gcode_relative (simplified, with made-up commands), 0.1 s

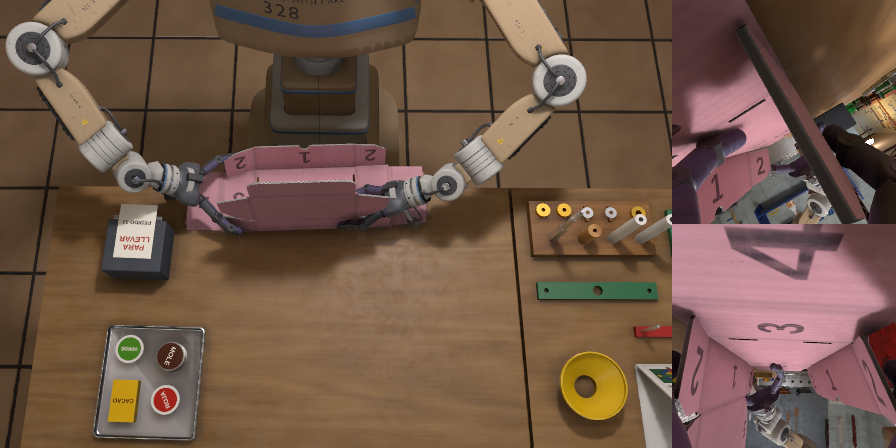R 386 -165 831, -4 80 -60, -100 -5 -1, 126, tips 0 -85 139, 0 84 139. L 424 68 832, 12 -87 -49, 88 -14 46, 60, tips 0 39 146, 0 -38 146. Base. Camera 859 46 2103, -31 0 -95, -1 100 0

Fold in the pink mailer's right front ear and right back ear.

T1 G91 G1 X-0.2 Y1.3 Z0.1
T2 G91 G1 X0.0 Y0.0 Z0.0 A0.0 B0.0 C0.0 S76.3
